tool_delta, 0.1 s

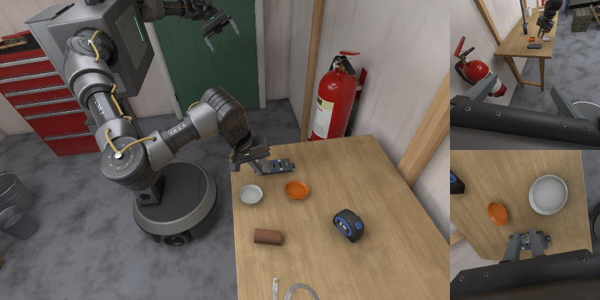R 38 587 494, 40 92 -2, -91 40 13, 19. L -55 393 1036, 37 51 -78, -91 38 -18, 110. Camera 652, -10 70 71, 99 14 0

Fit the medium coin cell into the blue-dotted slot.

R488497503490502540496 L500500500
